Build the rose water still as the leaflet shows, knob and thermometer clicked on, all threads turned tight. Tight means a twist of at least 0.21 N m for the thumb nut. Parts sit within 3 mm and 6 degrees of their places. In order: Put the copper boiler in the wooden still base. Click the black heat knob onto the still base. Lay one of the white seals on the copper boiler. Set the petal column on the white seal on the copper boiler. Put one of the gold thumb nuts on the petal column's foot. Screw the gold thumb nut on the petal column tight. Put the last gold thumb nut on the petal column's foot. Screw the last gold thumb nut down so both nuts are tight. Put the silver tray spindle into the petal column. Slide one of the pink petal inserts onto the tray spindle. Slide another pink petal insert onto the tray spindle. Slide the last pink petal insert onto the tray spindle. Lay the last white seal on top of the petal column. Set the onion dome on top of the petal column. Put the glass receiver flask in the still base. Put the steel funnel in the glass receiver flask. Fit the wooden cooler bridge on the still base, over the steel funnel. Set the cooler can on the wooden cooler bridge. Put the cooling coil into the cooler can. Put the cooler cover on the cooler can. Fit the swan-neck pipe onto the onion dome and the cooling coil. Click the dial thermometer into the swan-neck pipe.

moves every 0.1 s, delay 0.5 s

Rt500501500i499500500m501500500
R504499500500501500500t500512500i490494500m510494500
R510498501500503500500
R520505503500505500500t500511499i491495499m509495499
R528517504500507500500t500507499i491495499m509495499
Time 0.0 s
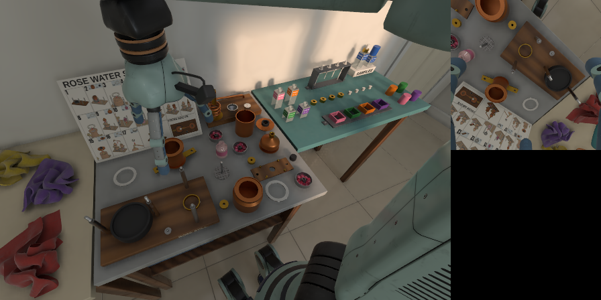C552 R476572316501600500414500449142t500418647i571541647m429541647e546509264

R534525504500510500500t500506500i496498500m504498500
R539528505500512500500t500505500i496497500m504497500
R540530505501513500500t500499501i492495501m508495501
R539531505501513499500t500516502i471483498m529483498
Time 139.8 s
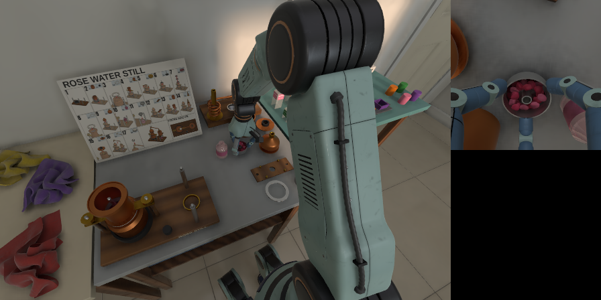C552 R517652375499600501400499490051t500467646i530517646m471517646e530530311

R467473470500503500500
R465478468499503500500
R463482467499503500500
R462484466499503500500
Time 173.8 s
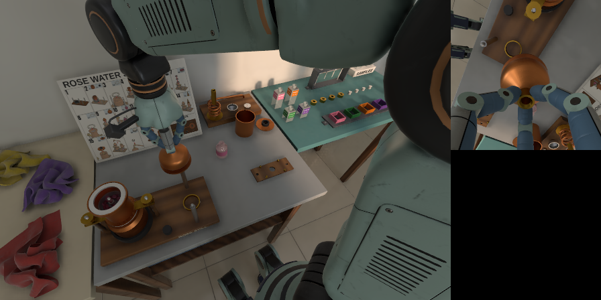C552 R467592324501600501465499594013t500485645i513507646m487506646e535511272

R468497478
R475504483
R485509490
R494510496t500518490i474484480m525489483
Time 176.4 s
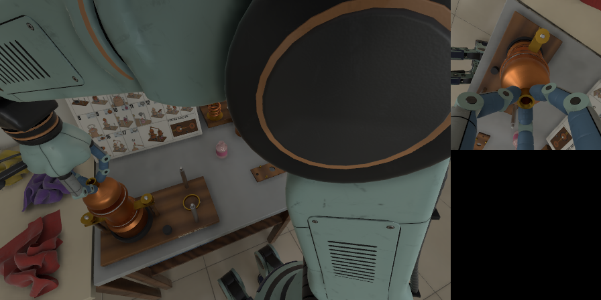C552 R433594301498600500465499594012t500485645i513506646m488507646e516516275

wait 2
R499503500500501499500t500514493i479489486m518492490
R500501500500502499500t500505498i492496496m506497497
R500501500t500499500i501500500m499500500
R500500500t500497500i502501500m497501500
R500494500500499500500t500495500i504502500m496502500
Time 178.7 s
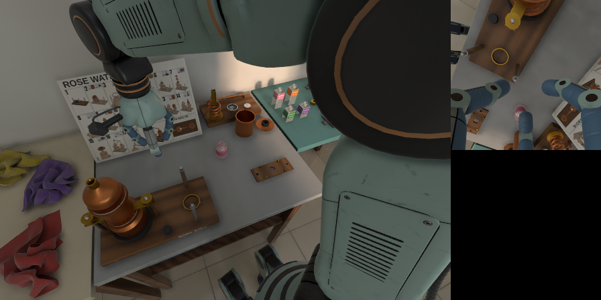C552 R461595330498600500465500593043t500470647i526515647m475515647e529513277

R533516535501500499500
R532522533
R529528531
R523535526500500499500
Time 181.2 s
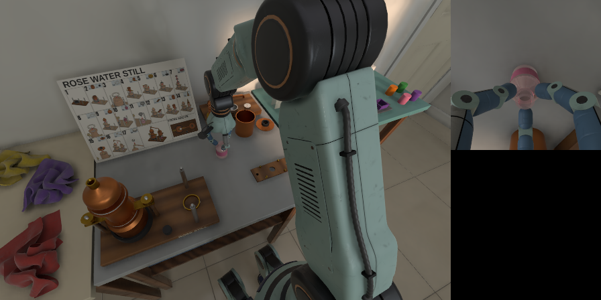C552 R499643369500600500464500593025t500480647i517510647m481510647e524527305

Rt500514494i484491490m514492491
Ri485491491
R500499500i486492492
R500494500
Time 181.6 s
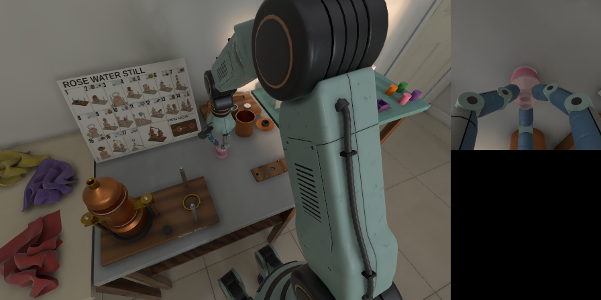C552 R499643369500600500464500593018t500483647i514509648m485509647e524527305

R500489499500499500500
R499482496500497500500
R496476491500496500500
R490475479500494500500
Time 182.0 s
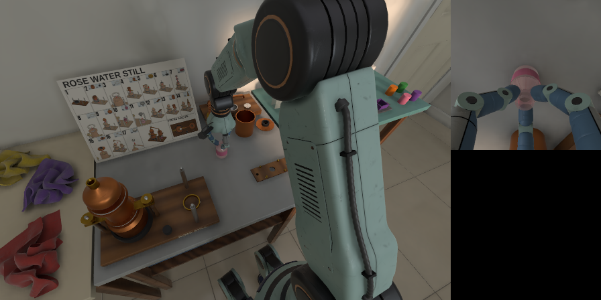C552 R499643369500600500464500593015t500484646i513507646m486508646e524527305

R485477467500491500500t500513494i484490491m516491491
R481482458500489500500t500515493i483489490m518490490
R479486454499488500500t500516492i481488488m520489488
R479488454499488500500
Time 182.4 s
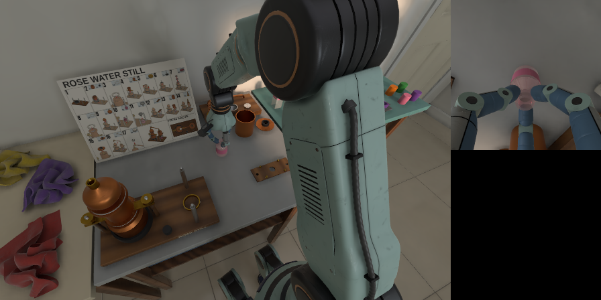C552 R499638369500600500462500593015t500484646i513508646m486508646e525525302

R478488453499488500500m519488488
R478489452499488500500
R478492452499488500500
R479501456499488500500
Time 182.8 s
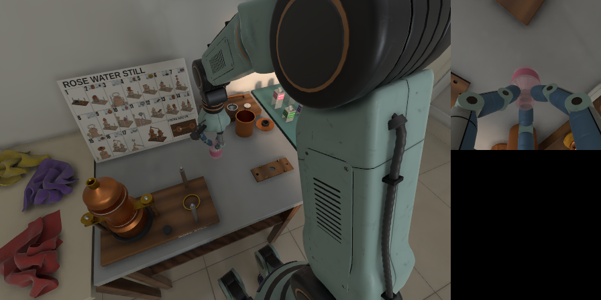C552 R492628354500600501450499586015t500485646i513507646m486509646e528517288

R481510461499489500500
R487520472499492500500
R492525484500494501500
R496523493500496501500
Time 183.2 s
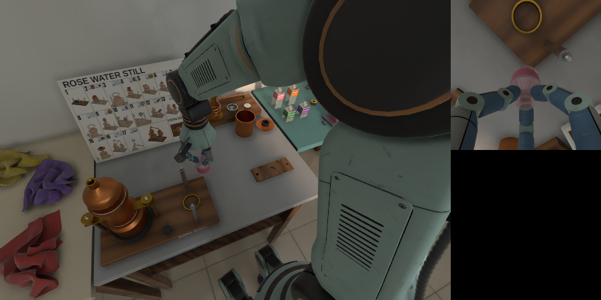C552 R483624336500600501436500577015t500485646i513507646m486509646e530513279

R498516497499497500500
R500508499t500513493i483491490m516490490
Rt500511495i486493492m513491492
hold
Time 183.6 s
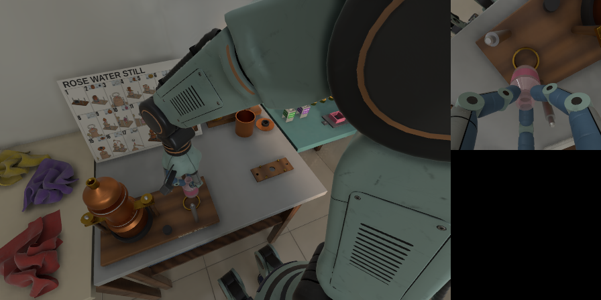C552 R475627319501600500425500566015t500485646i513507646m486509646e530512276

hold
R500500499501500500500
R501501497502500500500
R501502497
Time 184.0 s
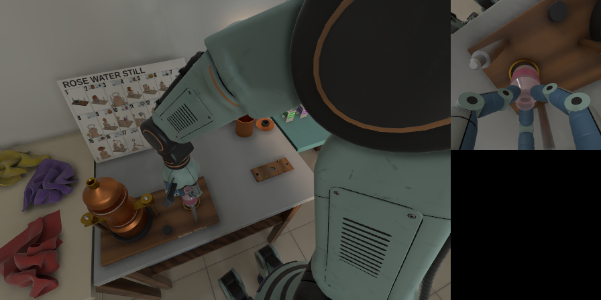C552 R474635317500600500422501563015t500485646i513507646m486509646e527514278

R500503499
R500504500
R500504500
R500504500
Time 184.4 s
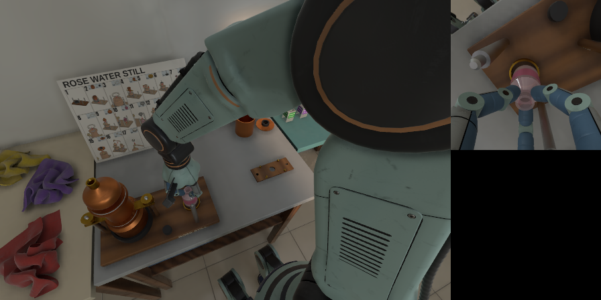C552 R475635317500600500422500563015t500484646i513508646m486508646e527514278

R500504500
R500504500
R500504500
R500503500
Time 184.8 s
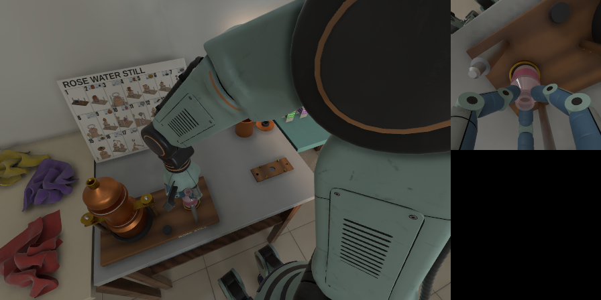C552 R475636316500600501422499563015t500484646i513508646m486508646e527514278

R500502500
R500500500t500513493i484490490m517491490
Rt500514493
hold
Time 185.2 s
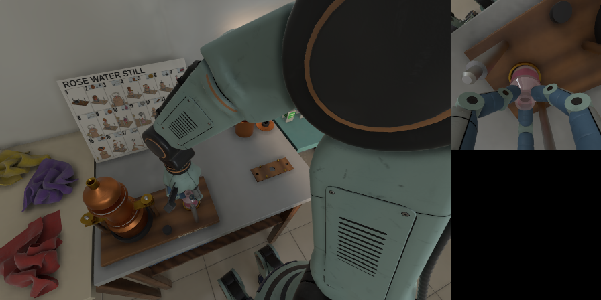C552 R475638316500600501422499563015t500484646i513508646m486508646e526514279

Rm517490490
hold
hold
R500500500500501500500t500509496i489493494m512493494
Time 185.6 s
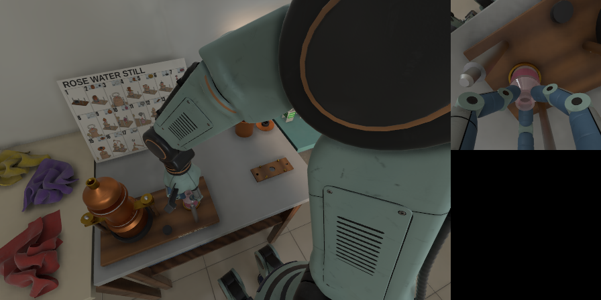C552 R475638316500600501422499563015t500485646i513508646m486509646e525514279

R500499500500502500500t500502499i497498499m503498499
R500499500500502500500t500498500i501501500m499501500
R500499500t500497500i503502500m497502500
R500493500500499500500t500494500i506503500m495503500
R500485500500498500500t500494500i506504500m494503500
R500475499t500496500i505502500m497501500
R501467499i502501500
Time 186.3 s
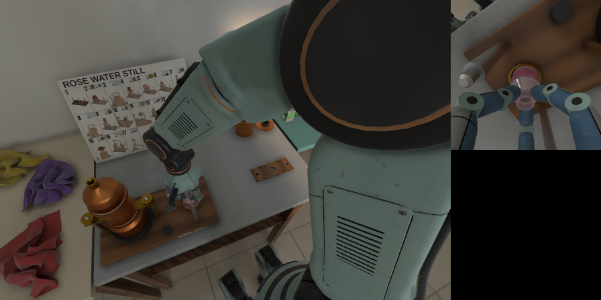C552 R475638316500600501423499564017t500484647i514508647m485509647e526514279

R501465500
R500467500
R500476500
R500483500
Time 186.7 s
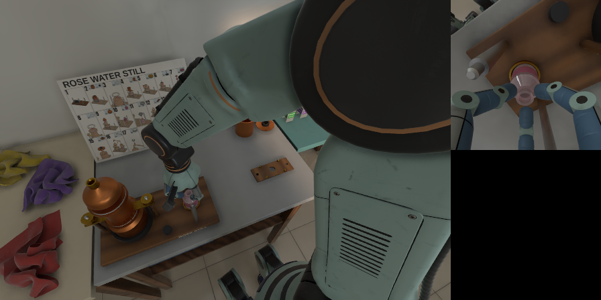C552 R475635316500600502423499563027t500478647i518511647m481512647e527514278

R500492500
hold
R500500500
hold
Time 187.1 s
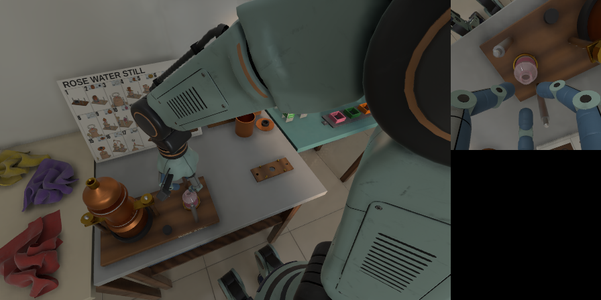C552 R475619316500600502423499563031t500477647i520512647m480512647e535511271

B500500499
B504500489
B510500472
B516500455
B519500448
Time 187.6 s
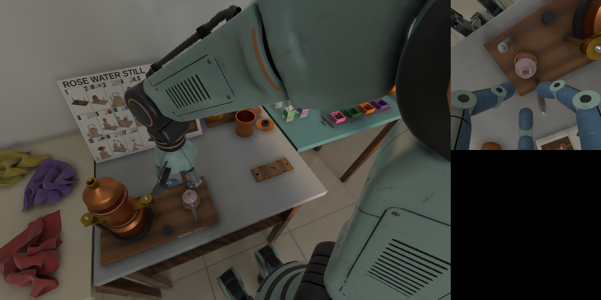C552 R475616316500600501423499563031t500477647i520512647m480512647e536510271

B518500452
B512500465
B505500484
hold
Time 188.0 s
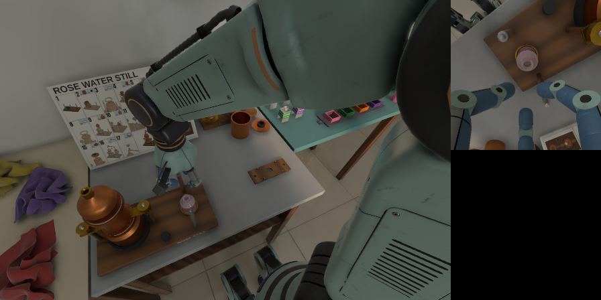C552 R475616316500600502423499563031t500477647i520512647m480512646e536510270

hold
hold
hold
hold
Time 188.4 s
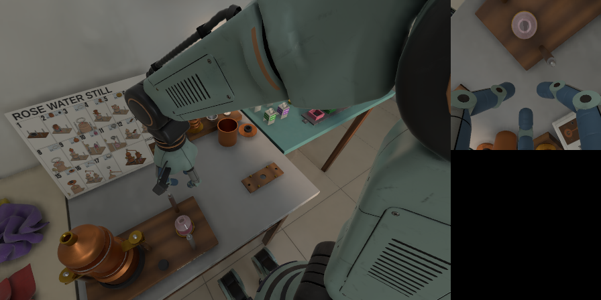C552 R475616316501600501423500563031t500477647i520512647m480512646e537510270

hold
R501492505500498500500t500488500i510506500m490506500
R502485512500495500500t500481500i517510500m483510500
R503488526500491500500t500483500i515509500m485509500
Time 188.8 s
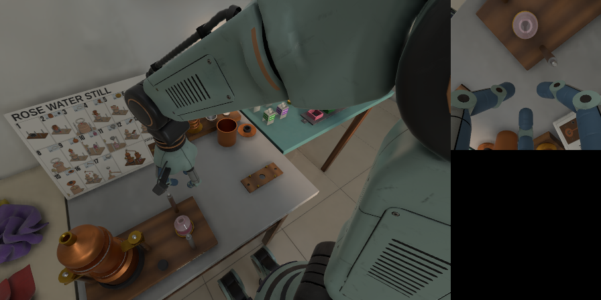C552 R475616316500600501423499563031t500477647i520512647m480512646e536510271

R505496540500488500500
R506502550500486499500
R507504553500484499500
R507505554501482500500
R507505553501482500500
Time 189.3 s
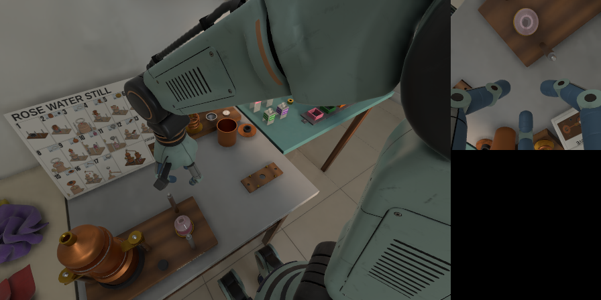C552 R475612320500600501419499559056t500463647i531518647m469518647e536511271

R506505553501482500500
R506505554501481500500
R507505553501481500500
R506505552501481500500
